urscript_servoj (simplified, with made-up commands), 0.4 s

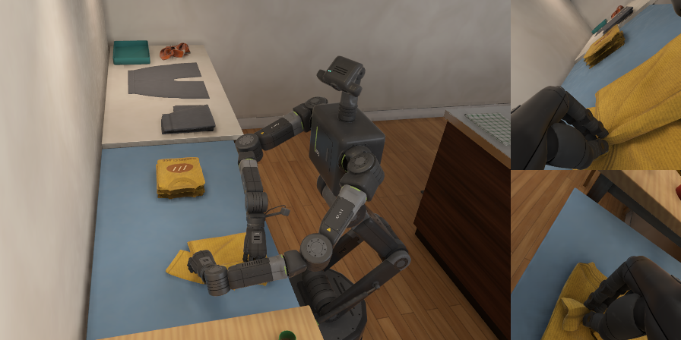R joints 74 -11 -92 73 68 -57 6, 373 236 33, -2 -14 -99, 17 98 -14, 1, tips 14 36 125, 21 50 126, 4 52 126, -13 48 122, -28 49 110. L joints 58 38 -57 48 127 -72 -93, 564 228 29, 7 -42 -91, -15 89 -43, 0, tips 15 -39 125, 22 -53 126, 5 -50 125, -12 -47 121, -28 -49 109. Torso joints 277. Base. Camera 720 1297 1153, -24 -80 -55, -97 24 6
right: servoj([1.2905, -0.1880, -1.6135, 1.2730, 1.1940, -0.9904, 0.1007])
right: rq_move(253)
right: set_thumb([0.014, 0.036, 0.125])
right: set_index([0.021, 0.050, 0.126])
right: set_middle([0.004, 0.052, 0.126])
right: set_ring([-0.013, 0.048, 0.122])
right: set_little([-0.028, 0.049, 0.110])
left: servoj([1.0091, 0.6591, -0.9891, 0.8385, 2.2201, -1.2590, -1.6264])
left: rq_move(255)
left: set_thumb([0.015, -0.039, 0.125])
left: set_index([0.022, -0.053, 0.126])
left: set_middle([0.005, -0.050, 0.125])
left: set_ring([-0.012, -0.047, 0.121])
left: set_little([-0.028, -0.049, 0.109])
set_torso([0.277])
set_base([0.000, 0.000, 0.0000])

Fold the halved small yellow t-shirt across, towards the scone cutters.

right: servoj([1.2915, -0.1912, -1.6123, 1.2699, 1.1952, -0.9914, 0.1008])
right: rq_move(157)
right: set_thumb([0.015, 0.018, 0.125])
right: set_index([0.021, 0.075, 0.126])
right: set_middle([0.004, 0.076, 0.126])
right: set_ring([-0.014, 0.080, 0.123])
right: set_little([-0.028, 0.077, 0.110])
left: servoj([1.0123, 0.6639, -0.9875, 0.8409, 2.2190, -1.2635, -1.6228])
left: rq_move(165)
left: set_thumb([0.015, -0.018, 0.124])
left: set_index([0.021, -0.075, 0.126])
left: set_middle([0.004, -0.071, 0.125])
left: set_ring([-0.012, -0.076, 0.122])
left: set_little([-0.028, -0.076, 0.110])
set_base([0.000, 0.000, -0.0001])
